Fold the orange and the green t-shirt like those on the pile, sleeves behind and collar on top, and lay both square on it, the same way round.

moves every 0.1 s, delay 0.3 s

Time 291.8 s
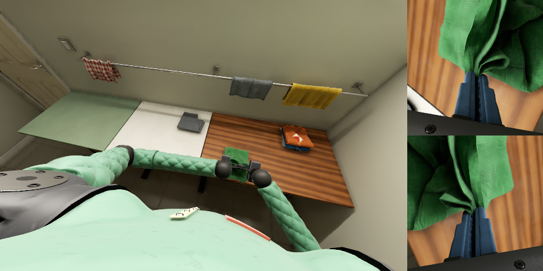C554 R571700339505578562520438576003e620665190 L538700348525578557481562424003e400650332

R498513495 L498514495502501500500
R498513496502500499500 L499513497502500500500
R499511498 L499511497
R499506499 L499506498501500499500
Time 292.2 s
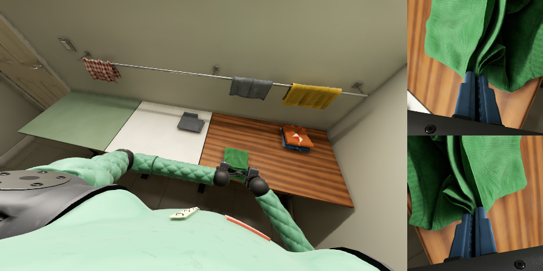C553 R570707335506575566519434573003e617664184 L537707344526575561482565426003e400652329

hold
hold
hold
hold
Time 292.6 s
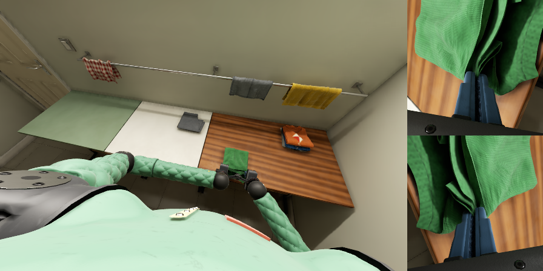C553 R570712334506574567518433572003e615664182 L537712343526574562482567428003e400654327

hold
R500498500
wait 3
R499501497502500500500 L499500497502500500500
R498502494504500499500 L498502495504500499500
